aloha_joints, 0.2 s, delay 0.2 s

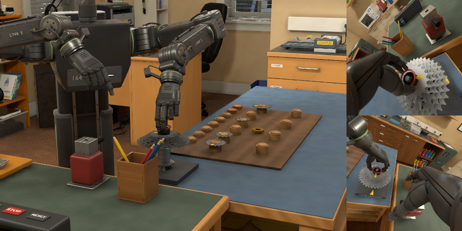R joints 101 43 -86 96 92 -61 38, 570 -89 247, -12 27 -96, 92 39 0, 58, tips 12 -9 104, 12 87 104, 5 37 62, -8 34 55, -18 32 50. L joints 107 30 -113 87 88 -43 29, 619 73 141, 0 0 -100, -85 52 0, 38, tips 13 -14 105, 20 -65 106, 5 -64 106, -8 -34 54, -18 -33 49. Torso joints 704. Base. Camera 1977 -427 557, -90 35 -26, 36 93 -1
[1.873, 0.527, -1.974, 1.514, 1.541, -0.753, 0.514, 0.48, 0.013, -0.014, 0.105, 0.020, -0.065, 0.106, 0.005, -0.064, 0.106, -0.008, -0.034, 0.054, -0.018, -0.033, 0.049, 1.769, 0.751, -1.501, 1.667, 1.614, -1.064, 0.657, 0.72, 0.012, -0.009, 0.104, 0.012, 0.087, 0.104, 0.005, 0.037, 0.062, -0.008, 0.034, 0.055, -0.018, 0.032, 0.050, 0.704, 0.000, 0.000, 0.000]

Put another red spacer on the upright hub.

[1.852, 0.525, -1.982, 1.514, 1.514, -0.733, 0.530, 0.44, 0.013, -0.014, 0.105, 0.020, -0.063, 0.105, 0.005, -0.064, 0.105, -0.008, -0.034, 0.054, -0.018, -0.033, 0.048, 1.768, 0.751, -1.501, 1.667, 1.614, -1.064, 0.657, 0.72, 0.012, -0.009, 0.104, 0.012, 0.087, 0.104, 0.005, 0.037, 0.061, -0.008, 0.034, 0.056, -0.017, 0.033, 0.049, 0.704, 0.000, 0.000, -0.001]
